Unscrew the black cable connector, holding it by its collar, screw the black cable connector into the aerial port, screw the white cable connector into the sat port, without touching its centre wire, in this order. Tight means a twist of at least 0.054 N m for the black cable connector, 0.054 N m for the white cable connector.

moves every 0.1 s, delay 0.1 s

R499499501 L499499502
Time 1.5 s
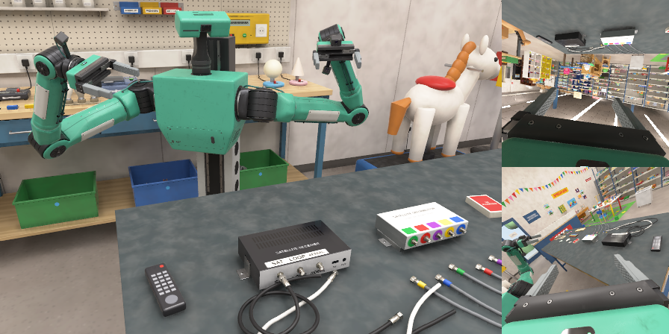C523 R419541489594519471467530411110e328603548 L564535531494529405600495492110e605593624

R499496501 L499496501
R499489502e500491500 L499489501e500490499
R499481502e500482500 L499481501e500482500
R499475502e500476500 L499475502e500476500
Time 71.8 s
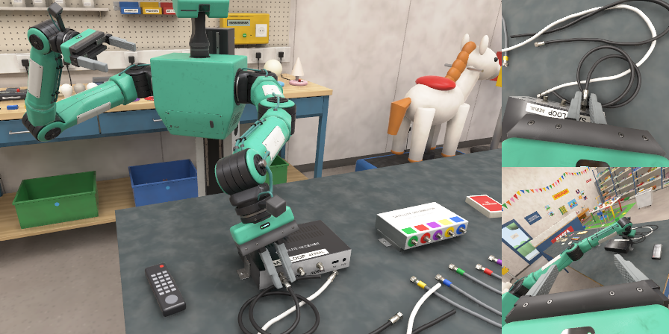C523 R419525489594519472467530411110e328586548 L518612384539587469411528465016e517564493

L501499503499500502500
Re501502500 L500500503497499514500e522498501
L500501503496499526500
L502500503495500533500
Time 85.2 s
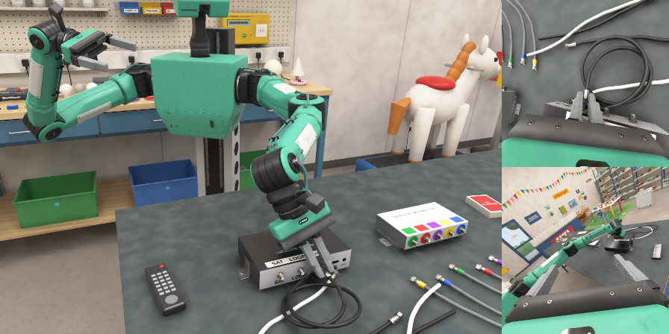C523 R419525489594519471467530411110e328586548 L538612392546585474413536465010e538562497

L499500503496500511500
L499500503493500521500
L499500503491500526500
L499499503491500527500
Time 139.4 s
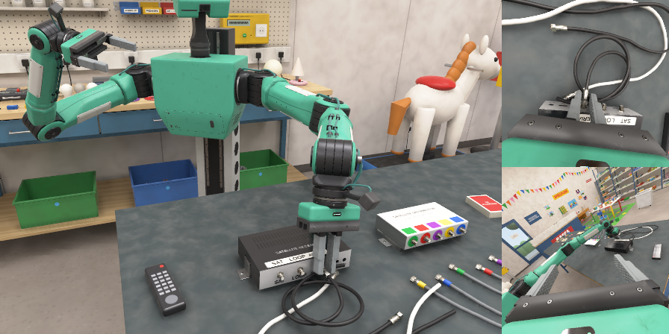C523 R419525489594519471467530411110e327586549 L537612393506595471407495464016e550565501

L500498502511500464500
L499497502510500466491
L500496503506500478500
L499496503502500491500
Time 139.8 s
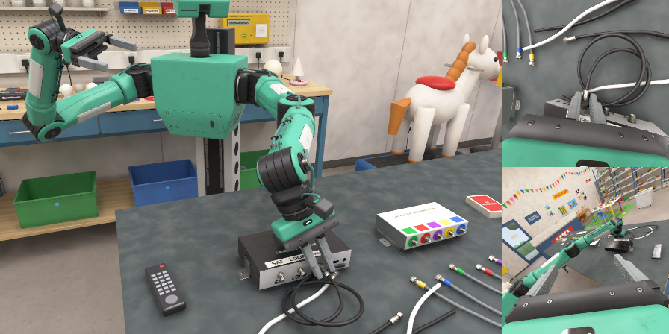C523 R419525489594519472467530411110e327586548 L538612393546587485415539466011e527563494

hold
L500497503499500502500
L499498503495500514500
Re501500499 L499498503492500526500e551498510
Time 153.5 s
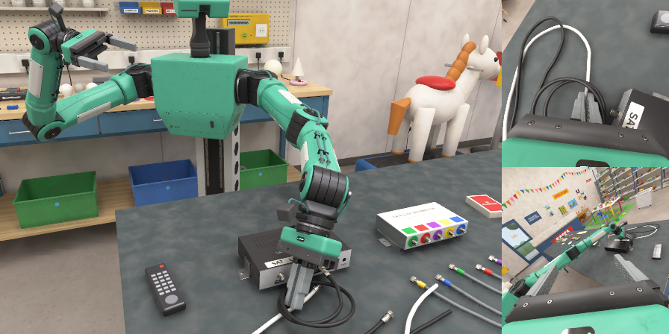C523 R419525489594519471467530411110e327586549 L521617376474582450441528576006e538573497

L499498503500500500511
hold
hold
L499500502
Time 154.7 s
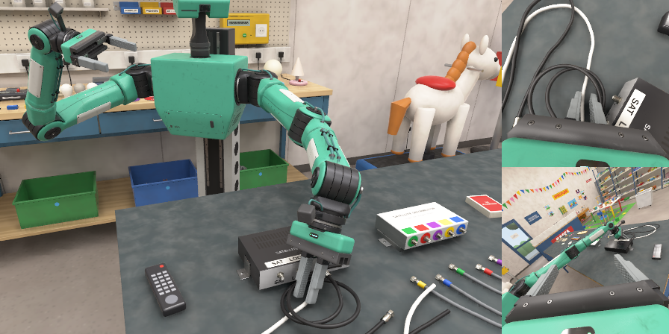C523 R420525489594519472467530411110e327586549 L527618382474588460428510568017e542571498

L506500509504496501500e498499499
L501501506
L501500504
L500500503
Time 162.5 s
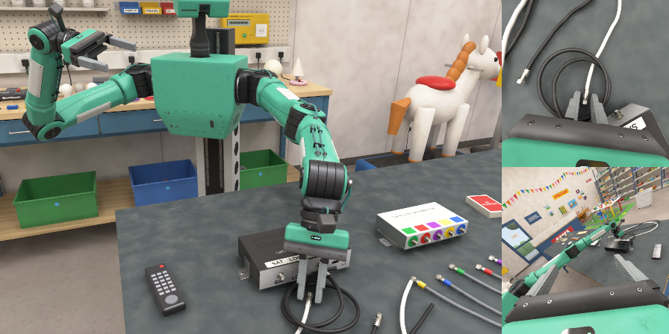C523 R419525489594519471467530411110e327586549 L529619381490592461403500525021e537569496

hold
hold
hold
L499498503
L499496503500499500500
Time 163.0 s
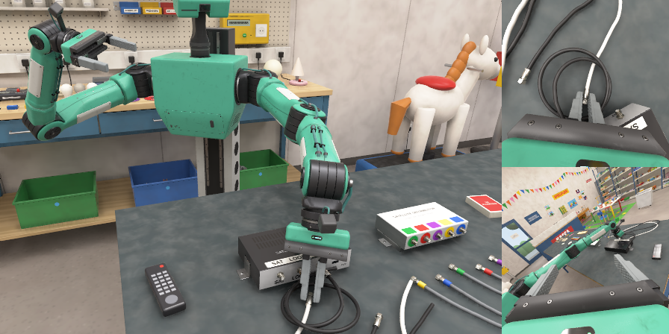C523 R419525489594519471467530411110e327586549 L529619382490592461403500525012e537569496

L498492503500497500500
L497488503500494500500
L496486503500490500500e498491500
L494486504500486500500
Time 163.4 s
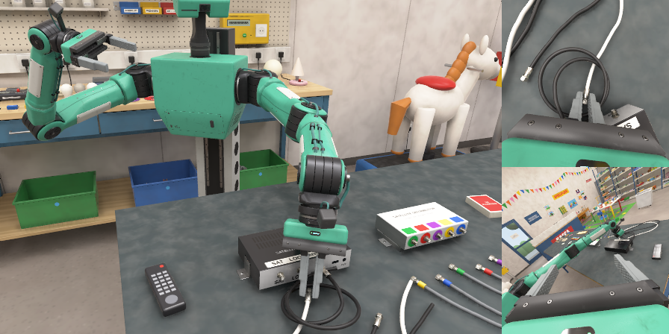C523 R419525489594519471467530411110e327586549 L528615382493592461401499516012e538567497

L493488503500484501500
L491492502500483503500
L490495502499482504500
L490497502499482504500
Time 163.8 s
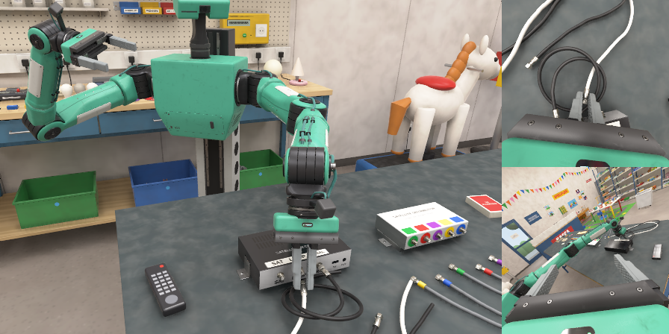C523 R419525489594519471467530411110e327586548 L524612382500592460400496492012e538565497

L491498502499483504500
L489499501499483505500
L490499501499486504500
L492499502499489503500
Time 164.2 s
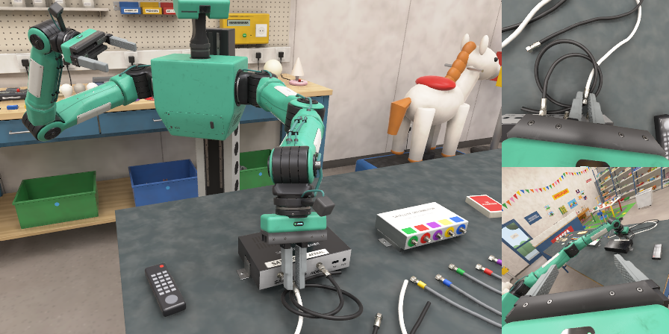C523 R419525489594519471467530411110e327586548 L520612381503591459406490469012e536565496

L496499502499493502500
hold
hold
hold
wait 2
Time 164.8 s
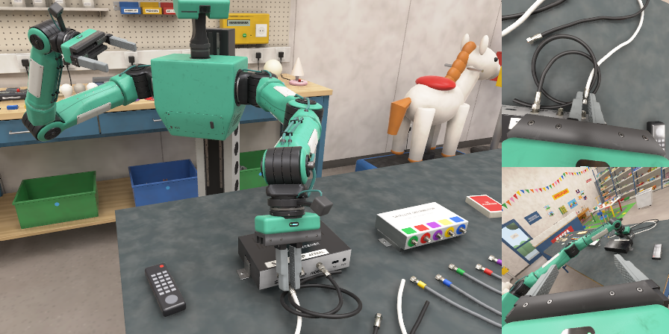C523 R419525489594519471467530411110e327586548 L519612381504591459408488463012e535565496

L500498501
hold
L499498501
hold
hold
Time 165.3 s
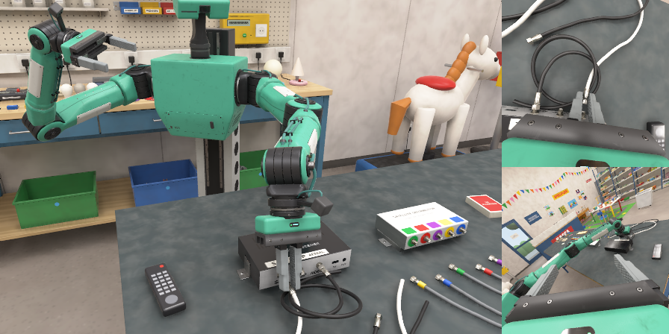C523 R419525489594519471467530411110e327586548 L520612381504591459408488463012e535565496

hold
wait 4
L499499505502500494500
L498499508504500489500
L496498508505500486500
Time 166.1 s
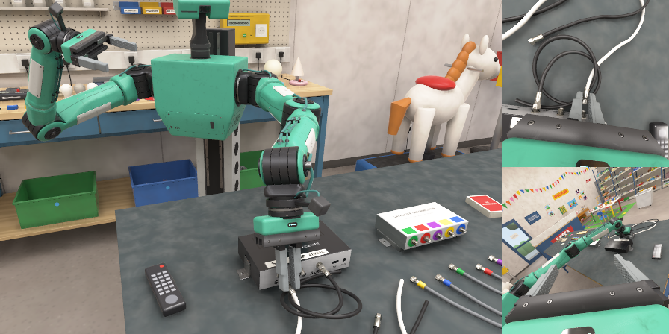C523 R419525489594519471467530411110e327586548 L519612382511592462407496463012e532564495

L498498507504499487500
L498499506504500489500
L500499505503500492500
hold
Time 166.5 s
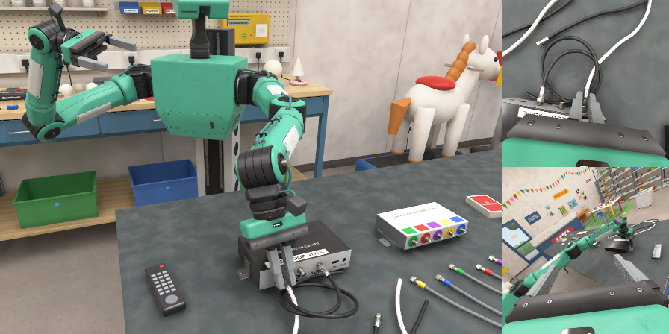C523 R419525489594519471467530411110e327586548 L518612384525591467408512464012e522563493

L500498504500499498500
hold
L500498503
hold
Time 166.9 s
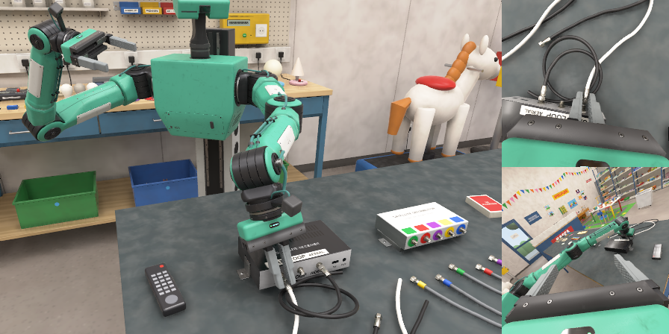C523 R419525489594519471467530411110e327586548 L518612384527591468408514463012e522563493

hold
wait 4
L500499504
hold
L500499504
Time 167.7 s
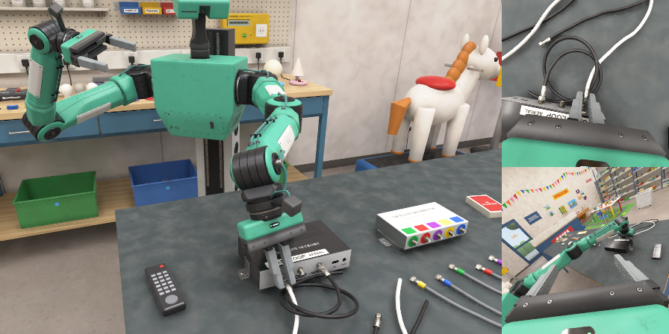C523 R419525489594519471467530411110e327586548 L518612384527591468408514463012e523563494

hold
L500498504
L500498504
hold
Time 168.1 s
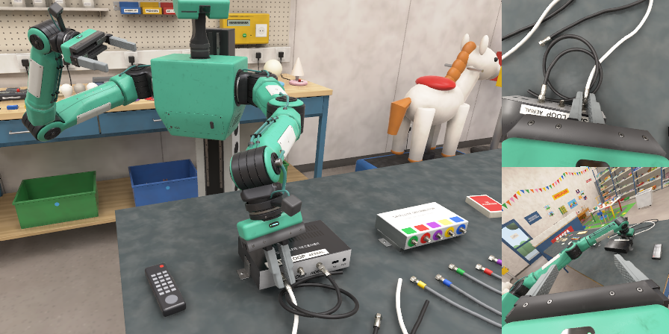C523 R419525489594519471467530411110e327586548 L518612384527591468408514463012e524563494

hold
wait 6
L500499503500500499500
L499499504501500497500
L499499504501500496500
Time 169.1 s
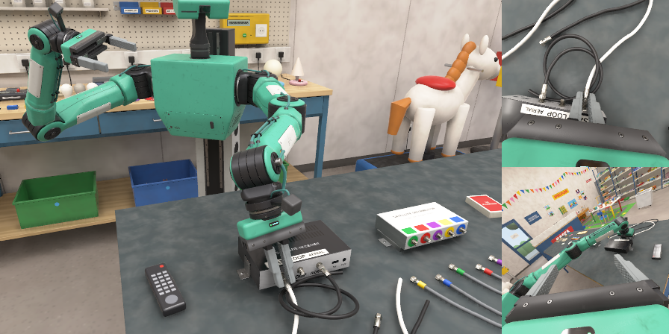C523 R419525489594519471467530411110e327586548 L518612385528591468408515463012e523563494

L499499505501500497500
hold
L499499504500500501500
L499499504498500508500
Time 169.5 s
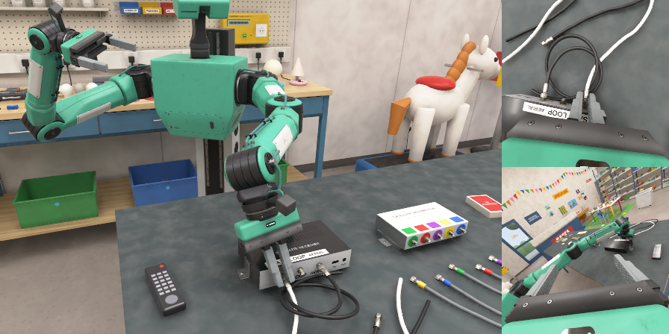C523 R419525489594519471467530411110e327586548 L518612385531590469409519463011e523563494

L499499504495500516500
L500499504493501520500
L500499504493501520500
L499499503494500520500
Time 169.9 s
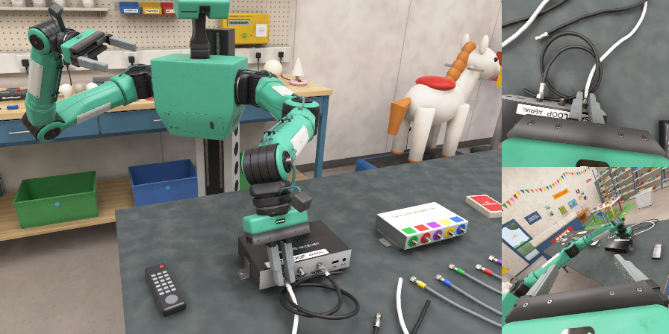C523 R419525489594519471467530411110e327586548 L518612385511591461407495463011e540566497

L499499503495500521500e526510508
L499499503497501522500
L499499503500502523500
L499499502500503523500
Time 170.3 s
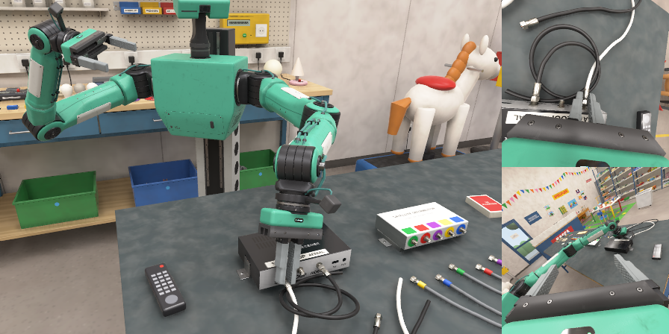C523 R419525489594519471467530411110e327586548 L518612385483588455413465466011e550570501

L499499501499503521500
L500499500499503517500
L501499500499502514500
L501499500498501510500
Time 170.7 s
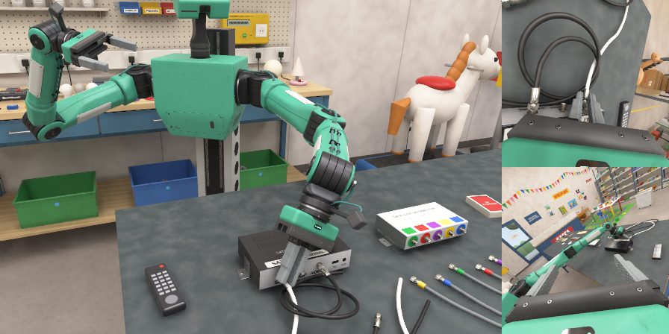C523 R419525489594519471467530411110e327586548 L518612385457578455425441470011e552576502

hold
L501499500499500502500
hold
hold
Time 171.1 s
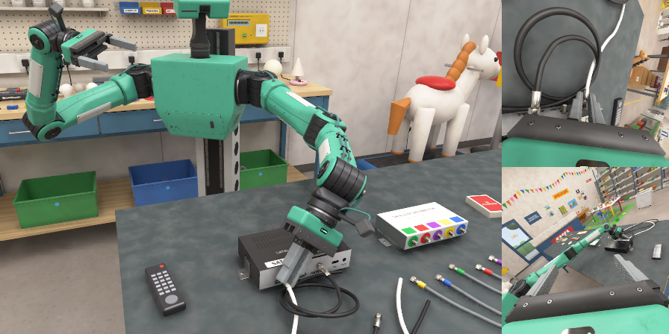C523 R419525489594519471467530411110e327586548 L517612385451574455429435472011e552577503

hold
L500499501
L500499502500500499510
L500499502500500499505
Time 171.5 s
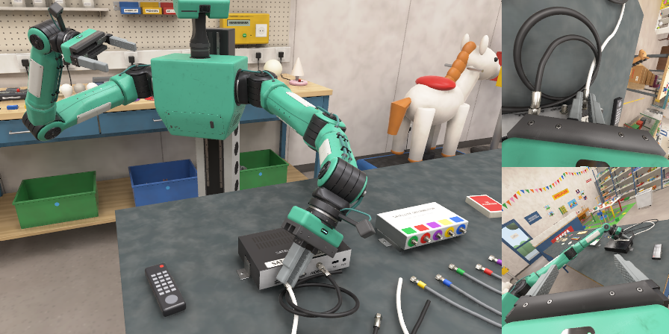C523 R419525489594519471467530411110e327586548 L518612385451574455429435472011e553577503

hold
hold
L499498502500499499500
L500498501501498490500
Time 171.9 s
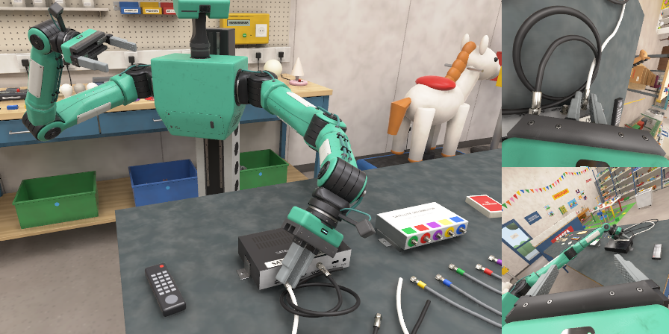C523 R419525489594519471467530411110e327586548 L518612385451575455428436472016e553577503

L500498501502497480500
L500498501503497475500
L500498501504497475500
L500498501504498475500
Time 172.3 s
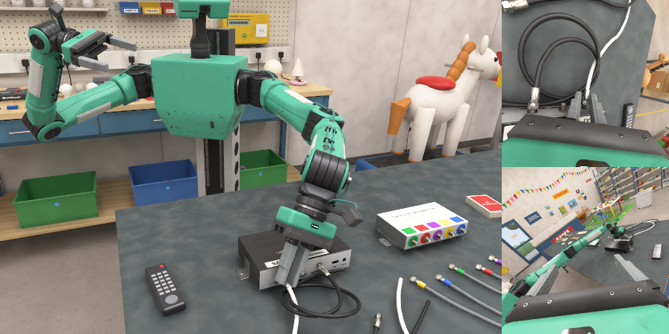C523 R419525489594519471467530411110e327586548 L518613385471585456417455467016e549572501

L500497502504499477491e467482488
L500497502503499485500
hold
hold
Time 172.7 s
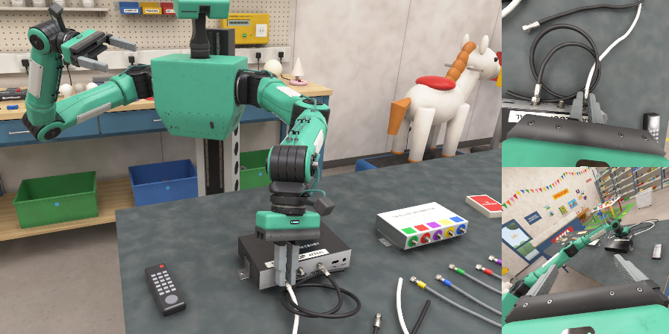C523 R419525489594519471467530411110e327586548 L518613385500592462408484463010e539565497

L501497502499500502500
L500498502498500510500
L500498502496501519500
L500498502495502524500
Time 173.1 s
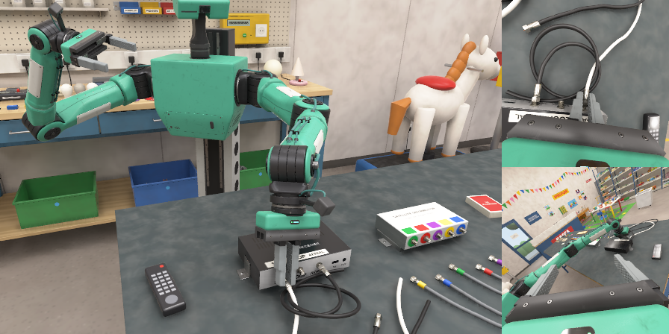C523 R419525489594519471467530411110e327586548 L518613385491591460410475464010e544568499

L500498502495502525500
L500498502495502525500
L500498502496502523510
L500498502497501514506
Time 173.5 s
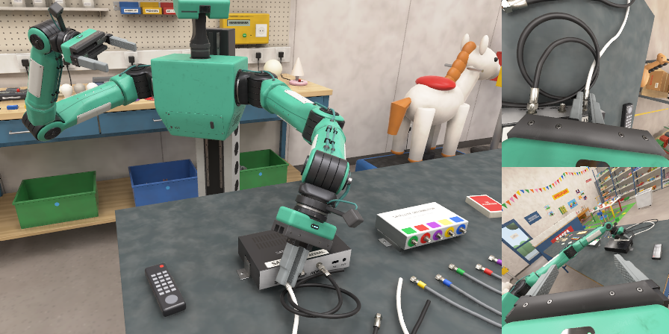C523 R419525489594519471467530411110e327586548 L518612385459578454424442470010e553576503

L500498502
hold
L499499501501500498500
L500499502503499486500
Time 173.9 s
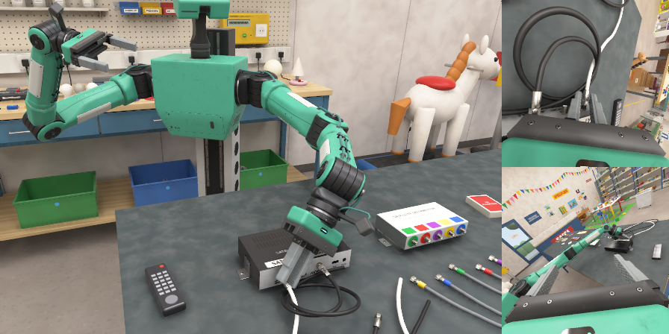C523 R419525489594519471467530411110e327586548 L518612385452574452429436472016e554577503

L500499502505498473500
L499497502506497466500
Re501500499 L499498502506497465500e456473484
L500498502506498464500
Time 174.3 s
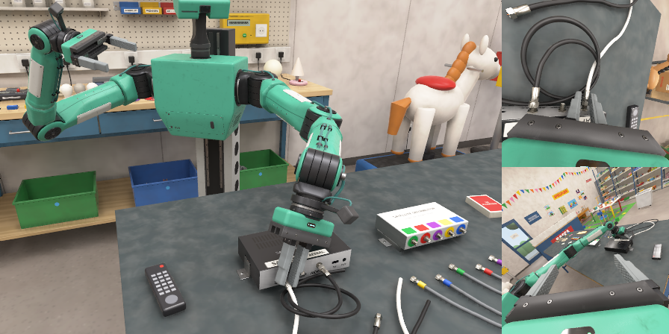C523 R419525489594519471467530411110e327586548 L518613385484590458412468465016e543567498

L501497501506499464500
L500497502506500464500
L500497502505500467491
L500497503503500479500
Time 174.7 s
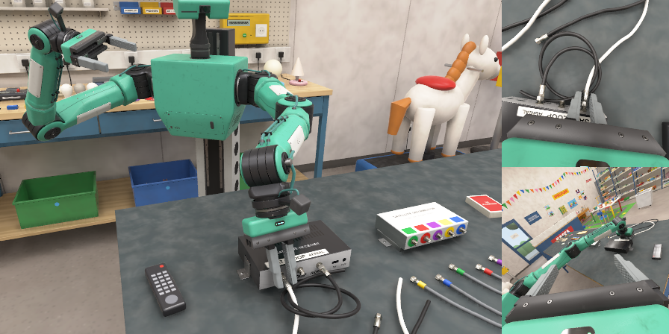C523 R419525489594519471467530411110e327586548 L518612384531589468408518464016e519563493

L500498503501500491500
L500498504
R501499502 L500498504499500502500
L500499503498500514500
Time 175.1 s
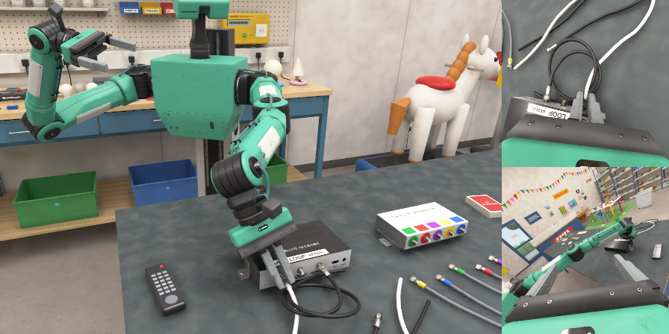C523 R419525489594519471467530411110e327586548 L518612384542585470412531465010e515563493

L499500503496500527500
L499500504494499534500
L499500504494500535500e553511510
L499499504495501535500e543515511
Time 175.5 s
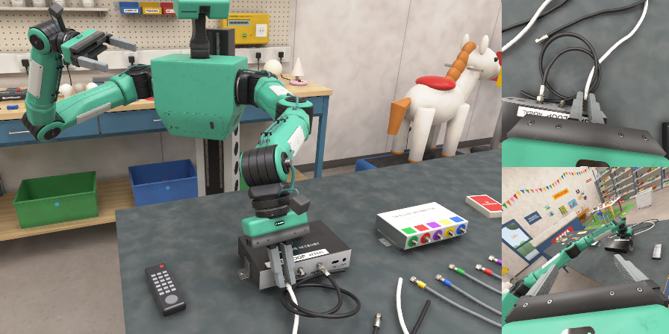C523 R420525489594519471467530411110e327586548 L518612384508592462407493463010e538565497

L498499503495502535500e535521513
L498499503494503535500
R499499502 L498498503494503532506
L499498503496502520500
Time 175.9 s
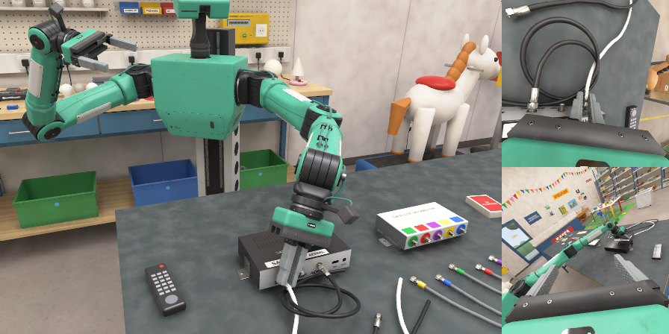C523 R420525489594519471467530411110e327586549 L518612384462580454422445469011e553575503

hold
L499499502500500501500
L499500502501500498500
L500500502503499486500
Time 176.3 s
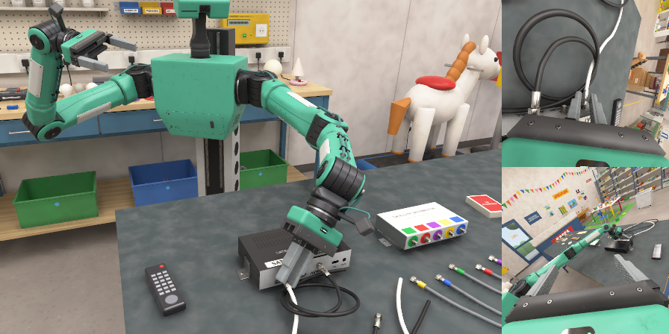C523 R419525489594519471467530411110e327586549 L518612385452574453429436472016e554577503

L500500502505497473500
L499498502506497466500
L500497502506498464500
L500497501506498464500
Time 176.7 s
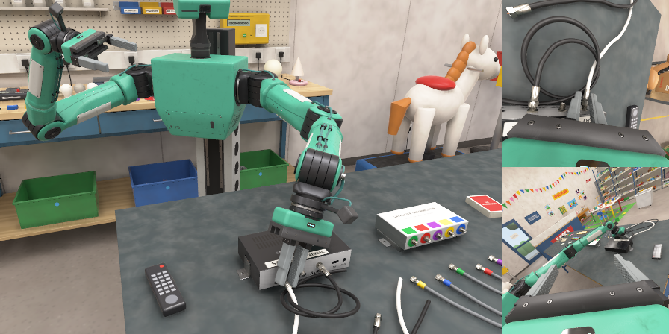C523 R419525489594519471467530411110e327586549 L518613385478588457414462466016e547570500

L501498501506499464500
L500498502506500464500
L500497503505500467491
L499496503503500478500
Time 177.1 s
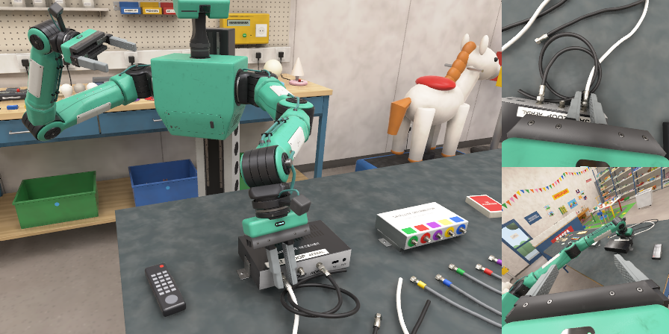C523 R419525489594519471467530411110e327586548 L518613384530589467408518464015e520564493

hold
L500498503
hold
R500499502
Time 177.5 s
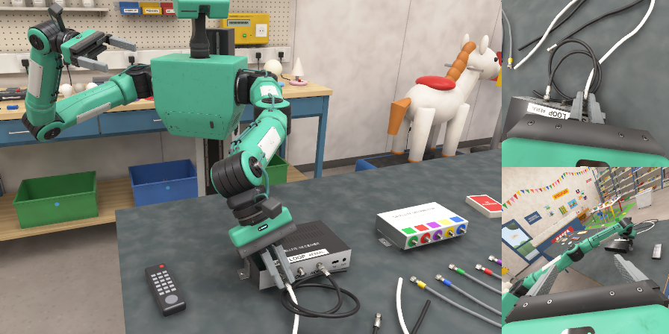C523 R419525489594519471467530411110e327586549 L518612384542585470412531465010e515564493

L500498503500500500500
hold
L499498503
R500499501 L499498503499500502500
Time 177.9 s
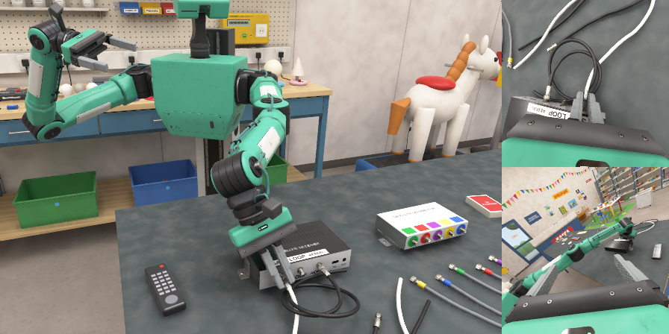C523 R419525489594519471467530411110e327586549 L518612384542586470412531465010e514564493

Re501500499 L499499503497500514500e526497501
L499500503495500528500
L500500503494500534500
L499499503494500535500
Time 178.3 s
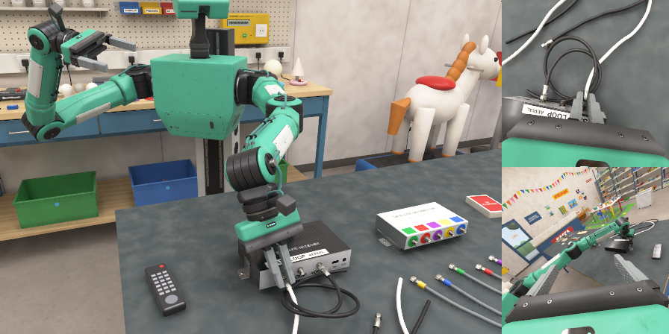C523 R419525489594519471467530411110e327586549 L518612384519592465407506463010e533564495

L499499503494501535500
L498499503494502535500
L498499503494502534500
L498499503494503532505e522524511
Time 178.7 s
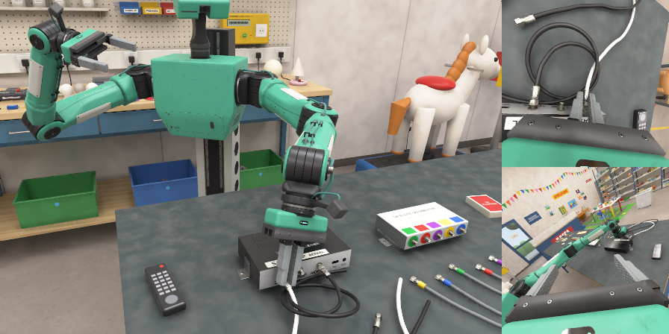C523 R419525489594519471467530411110e327586549 L518612384473585455416456467010e551573502

L499498503496502520500
hold
L499498502500500501500
L499500501501500498500
